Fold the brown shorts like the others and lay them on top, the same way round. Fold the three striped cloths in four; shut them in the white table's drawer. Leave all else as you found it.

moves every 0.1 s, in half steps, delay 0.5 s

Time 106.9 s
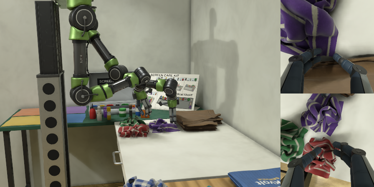C510 R505604676524597504558489419030t500476646i512523647m488523647e423567630 L550625708506600498513501599030t500524645i512477647m488477646e465550722

hold
Li500500499
hold
L498502501
hold
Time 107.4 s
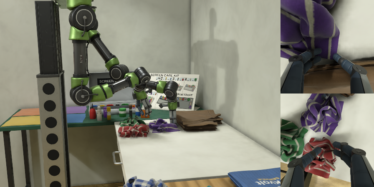C510 R505604676524597504558489419030t500476646i512523647m488523647e423567630 L550628708505600496514503599030t500524645i512477647m488477646e466549722

L498502501
L498502501
L498504501i500500501
hold
Li500500501
hold
Li500500501
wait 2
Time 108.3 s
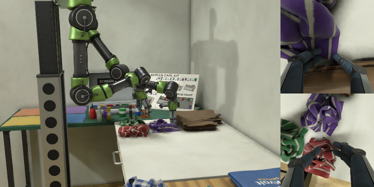C510 R505604676524597504558489419030t500476646i512523647m488523647e423567630 L550629708505600496514503599030t500524645i512477646m488477646e467549722

hold
Lt500496500i500504501m500504500
hold
Lt500496500m500504500
Lt500496500i500505500m500504500
Lt500496500i500505500m500504500
L495504503t500496500m500504500
Lt500496500i500504500m500504500
Lt500495500i500504500m500504500
Li500503501m500504500
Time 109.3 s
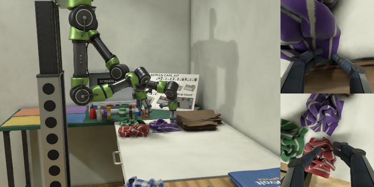C510 R505604676524597504558489419030t500476646i512523647m488523647e423567630 L550629708505600496514503599023t500520645i512481646m488480646e467549722

L496504502t500495500i500503501m500504500
Lt500495500i500503501m500504500
Lt500495500i500504500m500504500
Lt500495500i500504501m500504500
Lt500495500m500504500
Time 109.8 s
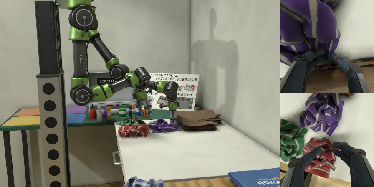C510 R505604676524597504558489419030t500476646i512523647m488523647e423567630 L550629708505600496514503599011t500514645i512486646m488486646e467549722

Lt500495500i500503501m500505500
Lt500498499i500499500m500506499
Lm500507499
L496504502m500508499
hold
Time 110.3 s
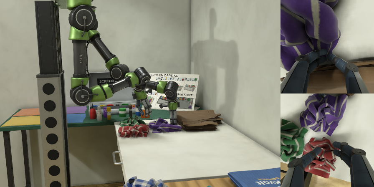C510 R505604676524597504558489419030t500476646i512523647m488523647e423567630 L550629708505600496514503599000t500508646i512491646m488491647e467549722

Lt500487494i500507497m500509495
Lt500475486i500516492m500518489
L496504502t500466477i500524487m500526483
hold
L496502502
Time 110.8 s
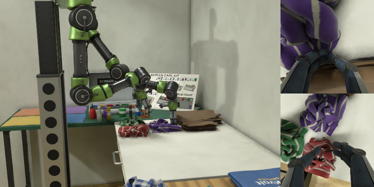C510 R505604676524597504558489419030t500476646i512523647m488523647e423567630 L550629708505600496514503599000t500509646i512491646m488494648e467549722

L496502500t500469479i500521489m500526485
L496504500
hold
hold
hold
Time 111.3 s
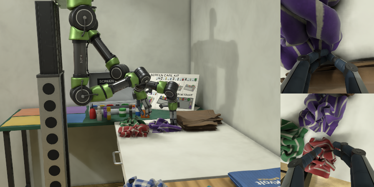C510 R505604676524597504558489419030t500476646i512523647m488523647e423567630 L550629708505600496514503599000t500506645i512495644m488494647e467549722

hold
L496504502
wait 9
L498492501
L496484502
L496470502
L497460504
L497456504501496497500
L496456506500492496500
L496460506501488493500
L499462507503484492500
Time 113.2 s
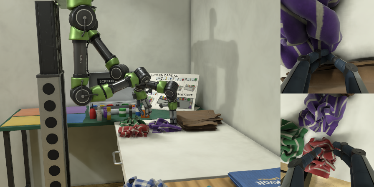C510 R505604676523597504558489419030t500476646i512523647m488523647e423567630 L550628708505600497514503599000t500506645i512495644m488494647e467549722

L502464508502482490500
L504466509502482490500
L505468511502482490500
L506470513502482490500
L506472513502480490500
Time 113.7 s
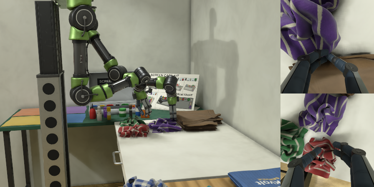C510 R505604676524597504558489419030t500476646i512523647m488523647e423567630 L550619709508600497510502600000t500506645i512495644m488494647e464551723

L507474514502482490500
L508480512502484490500
L507486510501488493500
L504492507500492496500
hold
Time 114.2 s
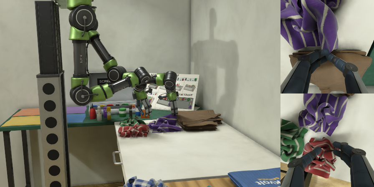C510 R505604676524597504558489419030t500476646i512523647m488523647e423567630 L551613711515599500496501600000t500506645i512496644m488494647e463552724

hold
hold
L498498501
L496490502501498497500
L498482505499494494500
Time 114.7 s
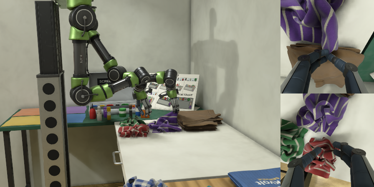C510 R505604676524597504558489419030t500476646i512523647m488523647e423567630 L553610713520598503487500599000t500506645i512496644m488494647e463552724

L499472507497490490500
L499466512496488488500
L500460513498486487500
L501458515497486486500
L500458513497484486500
L500460513497486486500
L500458513497486486500
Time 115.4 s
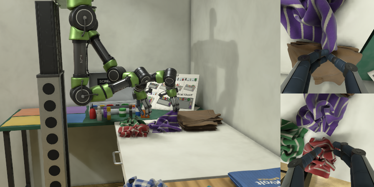C510 R505604676523597504558489419030t500476646i512523647m488523647e423567630 L553607714523597503484501599000t500506645i512496644m488494647e462553725

L501458515497486486500
L501458515497486486500
L500458513497484486500
L500458513496484487500
L501460511496486487500
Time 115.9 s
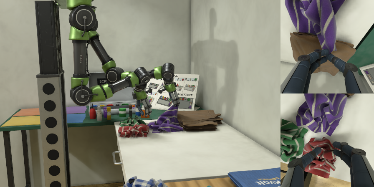C510 R505604676523597504558489419030t500476646i512523647m488523647e423567630 L554599717532595504474505596000t500506645i512496644m488494647e459554726

L501464511496488488500
L500472509499490489500
L499480507
hold
L498496501
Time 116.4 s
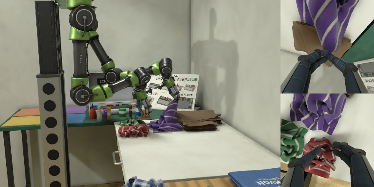C510 R505604676523597504558489419030t500476646i512523647m488523647e423567630 L554591719540591505466510593000t500505645i512496644m488494647e458555727

hold
hold
hold
hold
R512498496502504499500t500498500i500502500m500502500 L498500501
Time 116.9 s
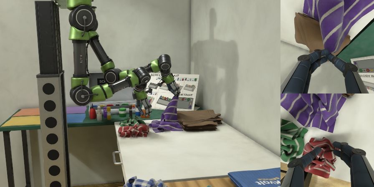C510 R505604676524597504558489419030t500476646i512523647m488523647e423567630 L555585721546588507460514590000t500505645i512496644m488494647e457556728

R528498493503510501500 L497502504500502500500
R550498488504516503500 L498504505501506502500
R564500486502520504500 L497508508502508504500
R576498487504524504500 L497510508503508505500
R580498489504526504500 L496512509503508505500
R580498496504528504500 L496514509503508505500
R580498498504530504500 L496514509503510505500
R580498503504530504500 L496516509503510505500
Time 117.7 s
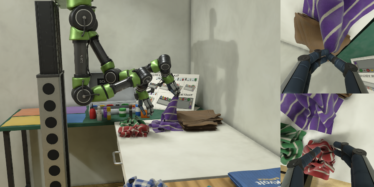C510 R509604675523597504554490416033t500474646i512525647m488524647e426567631 L555586721546588507461514591000t500505645i512496644m488494647e457556728

R580498507505530506500 L495518507503510505500
R580500512505530506500 L495520507504510507500
R577506515504530509500 L493520508504510507500
R572516522503528510500 L495520507504510507500
R564528530501526511500 L495520507504512507500
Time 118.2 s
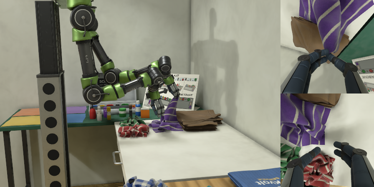C510 R525604673520598503538495408034t500474646i512525647m488525647e439567635 L555588723543590506466510593000t500505645i512496644m488494647e456556729

R557538538500524509500 L495520507504510507500
R550542542502522508500 L494520505504510507500
R541538538501520506500 L494518505503508505500
R531530531503514505500 L495514503502506504500
R517518521502510504500 L495508503501504502500
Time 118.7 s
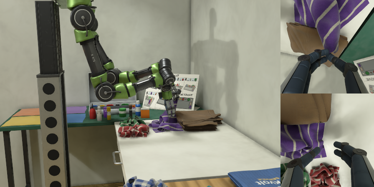C510 R542605676514599502517500401034t500474646i512525647m488525647e454564638 L554593725539592505472507596000t500505645i512496644m488494647e456557730

R507508510
hold
L498498501
hold
hold
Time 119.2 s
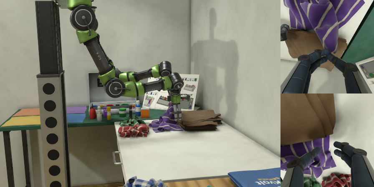C510 R553613684508600501502501400034t500474646i512525647m488525647e465560642 L553597726535594504479503598000t500505645i512496644m488494647e455557730

hold
R498506501
R497514504498500501500
R496524506
R497530508496502502500
R497536508
R497538508496504502500
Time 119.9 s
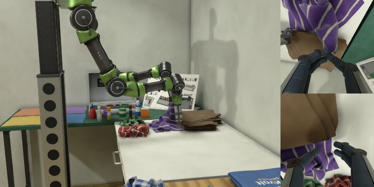C510 R554615685507600501500501400034t500474646i512525647m488525647e466559643 L553598726534594504480503598000t500505645i512496644m488494647e455557730

R497540508497502504500
R497538508497502504500
R496532506
R496526506498502501500
hold
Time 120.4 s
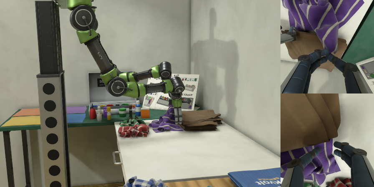C510 R554620686506600500499500400034t500474646i512525647m488525647e467559644 L553598726534594504480503598000t500505645i512496644m488494647e455557730

hold
R498500501
hold
hold
hold
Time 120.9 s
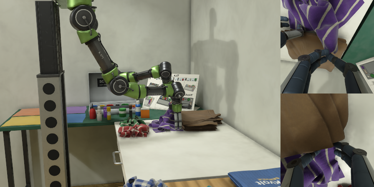C510 R553627687504600498497498400034t500474646i512525647m488525647e469557645 L553598726534594504480503598000t500505645i512496644m488494647e455557730

R497502499
R497504499
R497506499
R500506500
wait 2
R499504498
Rt500499500
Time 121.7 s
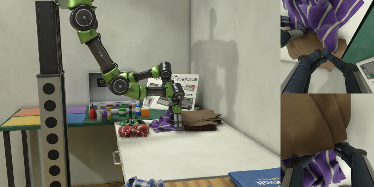C510 R553629688504600498497498400034t500474646i512525647m488525647e469557645 L553598726534594504480503598000t500505645i512496644m488494647e455557730

Rm500501500
R497504499
hold
Rt500499501m500501501
hold
hold
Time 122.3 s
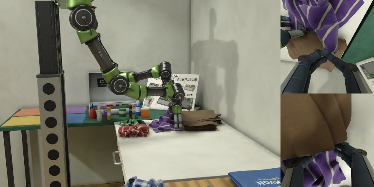C510 R553629688504600498497498400033t500474645i512525647m488525646e470557645 L553598726534594504480503598000t500505645i512496644m488494647e455557730

Rt500504501i500495500m500496501
Rt500505500m500495500
R497504499t500505500i500495500m500495500
Rt500506500i500495500m500494500
Rt500506500i500495500m500495500
Rt500506500i500495500m500495500
Rt500506500i500494500m500495500
Rt500506500i500494500m500495500
Rt500506500i500494500m500495500
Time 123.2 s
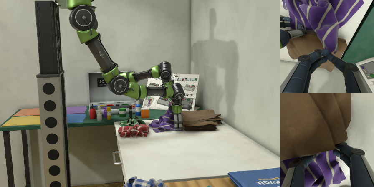C510 R553629688504600498497498400026t500478646i512520647m488521647e470557645 L553598726534594504480503598000t500505645i512496644m488494647e455557730

Rt500506500i500494500m500495500
Rt500506500i500494500m500495500
Rt500506500i500494500m500495500
Rt500506499i500494499m500495500
Rt500506499i500493499m500495500
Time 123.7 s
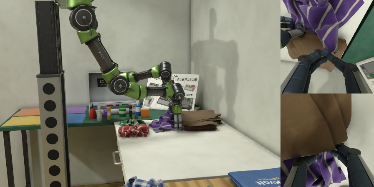C510 R554629688504600498497498400011t500485646i512513647m488514647e470557645 L553598726534594504480503598000t500505645i512496644m488494647e455557730

Rt500506499m500495500
Rt500501499i500498499m500494500
Rm500493499
Rt500511495i500490496m500492497
Rt500523488i500481491m500484491
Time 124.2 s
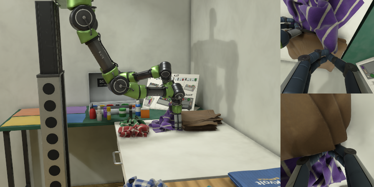C510 R554629688504600498497498400000t500492646i512507648m488508647e470557645 L553598726534594504480503598000t500505645i512496644m488494647e455557730

Rt500533479i500473485m500476486
Rt500533477i500473483m500474484
R496504500i500474484
hold
hold
hold
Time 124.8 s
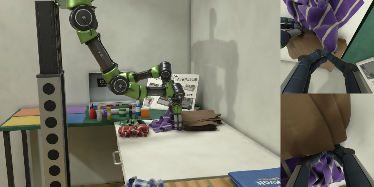C510 R554629687504600498497498400000t500493646i512504647m488505647e470557645 L553598726534594504480503598000t500505645i512496644m488494647e455557730

hold
hold
R497506499
hold
hold
R496504500m500474485
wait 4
R497506499
hold
hold
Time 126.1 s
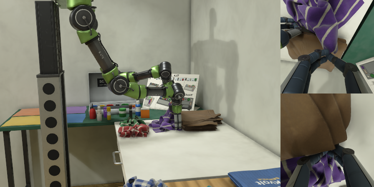C510 R553629688504600498497498400000t500495645i512503647m488506647e470557645 L553598726534594504480503598000t500505645i512496644m488494647e455557730

R496504500
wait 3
R493494499 L496498500502502499500
R490482498503498496500 L494496501
R487464496504496494500 L492496502503504496500
R484450495506496490500 L489492501504504494500
R483442493504494487500 L487492502504506491500
R487442491504494485500 L486490503504504489500
R491446487504492480500 L487488504504504489500
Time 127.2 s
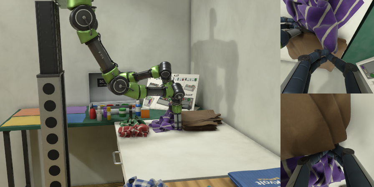C510 R553628688504600498497498400000t500495645i512503647m488506647e469557645 L553598726535594504480503598000t500505645i512496644m488494647e455557730

R494452483503492479500 L487490504503502487500
R496456479502492477500 L488488504503502487500
R497458477501492475500 L488488504503502487500
R496460475501492475500 L488486504503504487500
R496458473501492475500 L489484505503504487500
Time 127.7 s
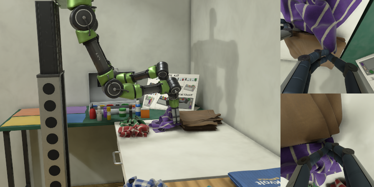C510 R551618686512599501501501400000t500495645i512503646m488506647e462561643 L551596726539592506483501599000t500505645i512496644m488494647e451559731

R496458475501494475500 L487484506503502487500
R497458477501494475500 L489484505503502487500
R499456480501496475500 L488484504504502487500
R498456483501496475500 L490482503504500485500
R499454485501498475500 L489480501503500483500
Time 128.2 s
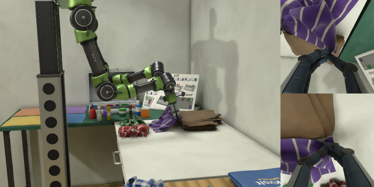C510 R551609682529596504507502400000t500495645i512502646m488506647e453564639 L549594727547588506485501599000t500505645i512496644m488494647e445561732

R500454487501498475500 L490480503503500483500
R500454487501498475500 L490478503503500483500
R500454487503498474500 L490478503503500483500
R501454488503498474500 L492476502503500483500
R501452488503498474500 L492474502503500483500
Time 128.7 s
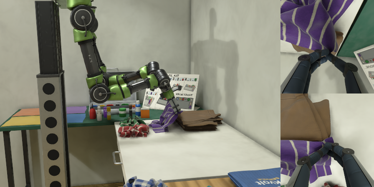C510 R551600677545589506511501401000t500495645i512502646m488506647e446566637 L547590728556583508486500599000t500505645i512496644m488494647e440563733

R502452490503498474500 L492474502503500483500
R500454491501498475500 L492474502503500483500
R501458493502500477500 L494476501501500484500
R500466496500500482500 L494482501501500488500
R501478497501500488500 L496486500500500491500
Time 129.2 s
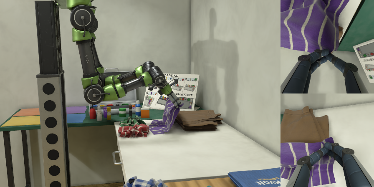C510 R552590675561579508513501401000t500495645i512502646m488506647e439567635 L546586728565575509486500599000t500505645i512496645m488494647e434565735

hold
R499496498 L498498501
hold
hold
hold
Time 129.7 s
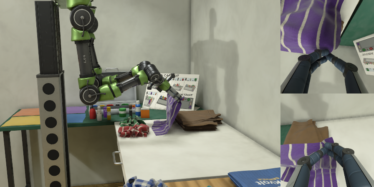C510 R553582673572568510514500401000t500495645i512502646m488506647e434567633 L545581729573568510486500599000t500505645i512496645m488494646e430566736

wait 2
R494488501500500496500 L494488501501500497500
R490478498500500491500 L489478501501500493500
R486462498502500486500 L484464499503500487500
R482452496503500483500 L481454498503500483500
R482444496503500479500 L481446498503500479500
R484442495504500476500 L482444500504500476500
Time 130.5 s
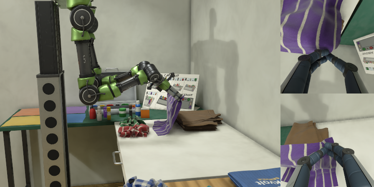C510 R553581673573567510514500401000t500495645i512502646m488506647e433567633 L545580729574567510486500599000t500505645i512496645m488494646e429566736

R487442497504500476500 L486444503504500476500
R490444498504500476500 L490444503504500476500
R493446499504500476500 L492446502504500476500
R496446500503500474500 L496448502504500476500
R498448501503500474500 L498448501504500476500
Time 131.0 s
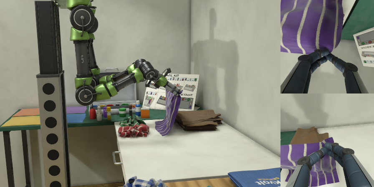C510 R550572672580559511514500401000t500495645i512502646m488506647e429567632 L543572728580559511486500599000t500505645i512496645m488494646e426566737

R502450499503500474500 L501450502504500476500
R504452500505500475500 L504452503503500474500
R507454501504500476500 L508456503503500474500
R507460501503500479500 L508462503504500478500
R507468501502500481500 L507470501503500483500
